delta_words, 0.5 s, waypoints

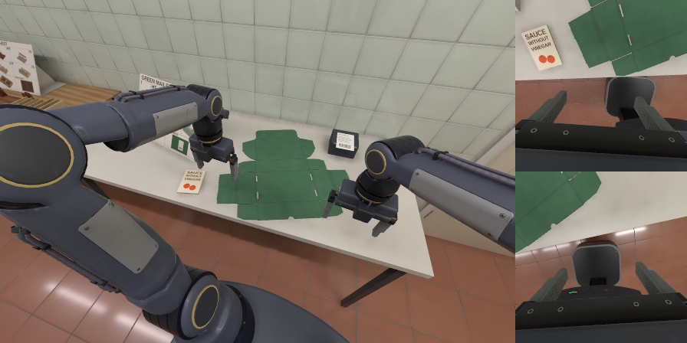R 233 468 253, 0 100 0, 91 0 -42, 110. L -123 460 421, 0 100 0, 91 0 -42, 110. Base. Camera 683, 0 74 67, 100 0 0

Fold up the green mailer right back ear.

R right 0 tipaway 0 L right 0 tipaway 0 B556436665
